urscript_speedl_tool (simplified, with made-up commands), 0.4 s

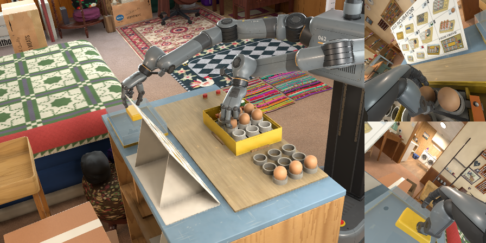R -285 802 1527, -16 98 -7, -90 -18 -39, 22, tips 16 20 123, 26 72 125, 6 44 75, -13 40 67. L 115 829 1368, 1 100 2, 48 -2 88, 40, tips 17 -18 124, 26 -73 125, 6 -75 125, -14 -42 57. Base. Camera 1704, -4 51 86, 100 9 0

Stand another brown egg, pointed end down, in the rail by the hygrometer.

right: speedl(in_tool([0.000, 0.000, 0.000, 0.00, 0.00, 0.00]), a=5)
right: rq_move(197)
right: set_thumb([0.000, 0.000, 0.000])
right: set_index([0.000, 0.000, 0.000])
right: set_middle([0.000, 0.000, 0.000])
right: set_ring([0.000, 0.000, 0.000])
left: speedl(in_tool([-0.002, -0.001, -0.024, 0.00, 0.00, 0.00]), a=5)
left: rq_move(121)
left: set_thumb([0.000, 0.009, 0.000])
left: set_index([0.003, -0.013, 0.000])
left: set_middle([0.000, -0.010, 0.000])
left: set_ring([0.000, 0.006, 0.017])
set_base([0.000, 0.000, 0.000])
